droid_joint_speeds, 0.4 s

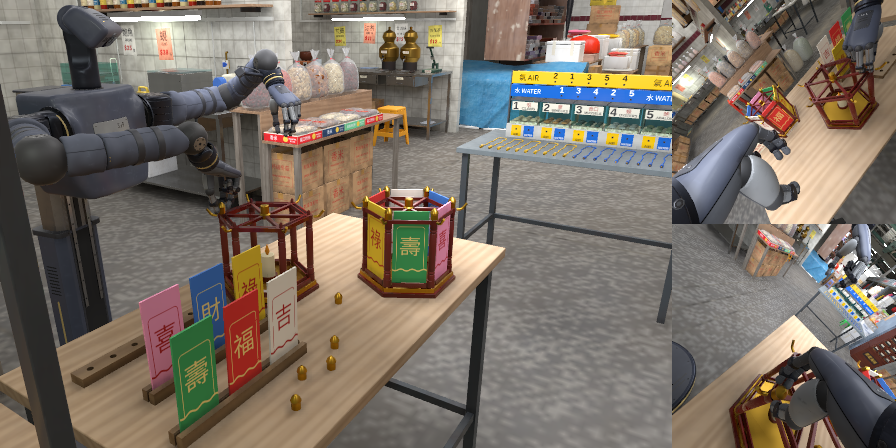R joints 93 39 -92 109 107 -53 -26, 453 -21 226, 2 3 -100, 0 100 3, 23, tips 15 26 125, 24 65 126, 6 65 126, -10 43 56, -22 42 51. L joints 87 84 -60 117 99 -78 5, 447 339 352, 0 0 -100, -87 50 0, 40, tips 15 -19 124, 23 -75 126, 7 -74 125, -10 -41 66, -22 -39 60. Torso joints 727. Base. Camera 1222 -1136 652, -36 87 -34, 93 38 -1

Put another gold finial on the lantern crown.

[0.20, 0.01, 0.04, -0.01, 0.15, -0.09, 0.07, 0.58, 0.000, 0.000, 0.000, 0.000, 0.004, 0.000, 0.000, 0.006, 0.000, 0.000, -0.001, 0.007, 0.000, -0.006, 0.010, 0.00, 0.00, 0.00, 0.00, 0.00, -0.01, 0.00, 0.58, 0.000, 0.000, 0.000, 0.000, 0.000, 0.000, 0.000, 0.000, 0.000, 0.000, 0.000, 0.000, 0.000, 0.000, 0.000, -0.002, 0.000, 0.000, 0.000]
